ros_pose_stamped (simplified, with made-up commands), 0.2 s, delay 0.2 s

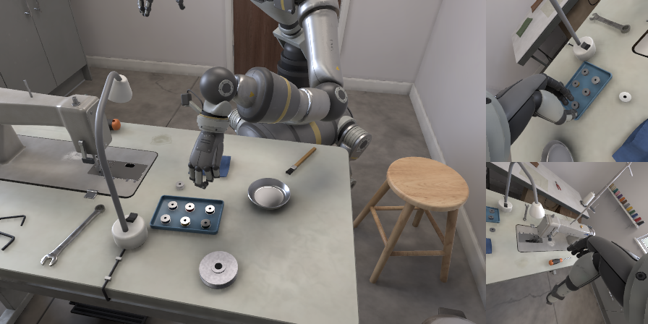R 568 55 1093, 1 0 -100, 100 0 1, 81, tips 13 -10 103, 18 89 104, 3 90 105, -11 90 102, -24 88 86. L 673 422 846, -16 -11 -98, -80 -56 19, 15, tips 13 -25 104, 20 -53 105, 5 -53 105, -9 -34 55, -18 -33 49. Camera 928 945 1358, -43 -64 -63, -83 56 0
right_pose: {position: {x: 0.5678, y: 0.0547, z: 1.0931}, orientation: {x: 0.708, y: 0.707, z: 0.003, w: 0.001}}
right_gripper: {position: 0.0806}
right_thumb: {thumb_x: 0.0125, thumb_y: -0.0104, thumb_z: 0.1033}
right_index: {index_x: 0.0178, index_y: 0.0890, index_z: 0.1043}
right_middle: {middle_x: 0.0033, middle_y: 0.0896, middle_z: 0.1053}
right_ring: {ring_x: -0.0106, ring_y: 0.0899, ring_z: 0.1022}
right_little: {little_x: -0.0237, little_y: 0.0878, little_z: 0.0858}
left_pose: {position: {x: 0.6735, y: 0.4222, z: 0.8460}, orientation: {x: 0.883, y: -0.459, z: -0.043, w: 0.087}}
left_gripper: {position: 0.0154}
left_thumb: {thumb_x: 0.0127, thumb_y: -0.0254, thumb_z: 0.1043}
left_index: {index_x: 0.0200, index_y: -0.0533, index_z: 0.1053}
left_middle: {middle_x: 0.0052, middle_y: -0.0534, middle_z: 0.1049}
left_ring: {ring_x: -0.0087, ring_y: -0.0338, ring_z: 0.0552}
left_little: {little_x: -0.0183, little_y: -0.0333, little_z: 0.0493}

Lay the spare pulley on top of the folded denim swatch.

right_pose: {position: {x: 0.5681, y: 0.0548, z: 1.0928}, orientation: {x: 0.708, y: 0.707, z: 0.002, w: 0.001}}
left_pose: {position: {x: 0.7021, y: 0.4871, z: 0.8401}, orientation: {x: 0.878, y: -0.475, z: -0.027, w: 0.053}}
left_thumb: {thumb_x: 0.0126, thumb_y: -0.0255, thumb_z: 0.1043}
left_index: {index_x: 0.0201, index_y: -0.0533, index_z: 0.1053}
left_ring: {ring_x: -0.0088, ring_y: -0.0338, ring_z: 0.0549}
left_little: {little_x: -0.0179, little_y: -0.0333, little_z: 0.0492}
